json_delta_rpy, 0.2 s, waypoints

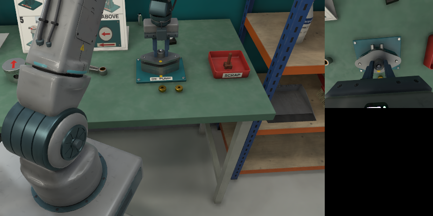R 590 2 81, 0 0 -100, 45 -89 0, 27. Base. Camera -134 -303 625, 64 26 -73, 38 -92 0

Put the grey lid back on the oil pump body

{"arm": {"position": {"x": 0.1, "y": 0.1, "z": -11.1}, "grip": 0.00}}
